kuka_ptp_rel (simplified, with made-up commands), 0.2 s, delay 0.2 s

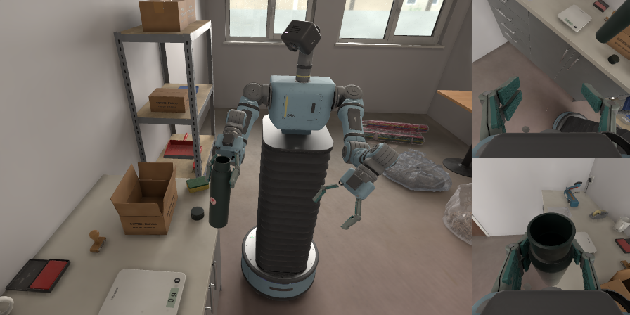R joints 44 14 116 5 -97 5, 571 -299 1208, 88 -14 -45, -13 -99 6, 63. L joints 60 -4 65 34 -98 -28, 591 39 1110, 31 -61 -73, -75 -63 21, 105. Torso joints 418. Camera 1231 -205 1695, -85 -6 -53, -7 100 0

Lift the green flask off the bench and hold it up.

R: PTP_REL {A1 -2.87, A2 -6.76, A3 -0.81, A4 -1.53, A5 2.82, A6 -4.19}
R: GRIP(40.6)
L: PTP_REL {A1 -4.69, A2 -1.06, A3 1.82, A4 4.68, A5 4.73, A6 -7.63}
